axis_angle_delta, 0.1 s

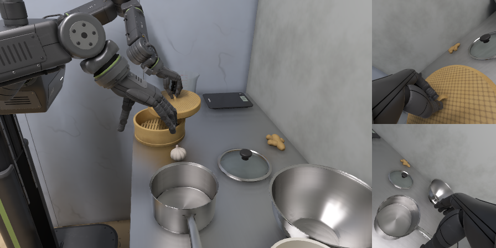R 403 -401 296, 0 0 -100, 100 0 0, 81, tips 13 -10 103, 18 89 104, 3 90 105, -11 90 102, -24 88 86. L 508 50 163, 10 0 -100, -99 -14 -10, 1, tips 14 -33 104, 14 -46 106, 3 -46 105, -11 -41 103, -23 -41 92. Camera 405 -885 570, 14 86 -49, 99 -15 2

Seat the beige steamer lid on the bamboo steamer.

right position: 0.0 -0.1 0.0; rotation: -0.57 -0.82 -0.10 0.1
left position: -5.0 0.3 -2.0; rotation: 0.19 0.34 0.92 1.9; gripper: 0.0; thumb: -0.1 -2.1 -1.0; index: 0.3 1.6 -0.7; middle: 0.1 0.7 -0.4; ring: 0.0 0.1 0.0; little: 0.0 -0.1 0.0
